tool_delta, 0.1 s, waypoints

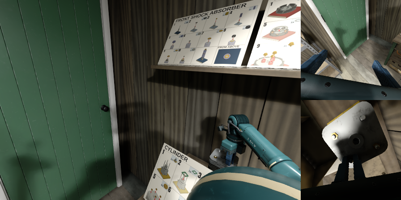R 374 464 520, 0 100 0, 88 0 47, 12. L -468 195 -46, -20 53 83, 91 41 -5, 110. Base. Head -50 17. Camera 693, 0 29 96, 100 0 0

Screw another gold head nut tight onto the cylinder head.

R498500499500500595488 L500500499 B500500500 E497502
